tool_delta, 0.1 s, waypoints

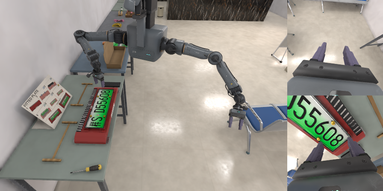R -397 907 1202, 0 100 0, -81 0 58, 78. L 660 922 728, -25 61 -75, -95 0 31, 56. Base. Camera 1100, 1 66 76, 100 -1 0

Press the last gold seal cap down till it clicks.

R480500475500499500516 L500500500500500500500 B500500500
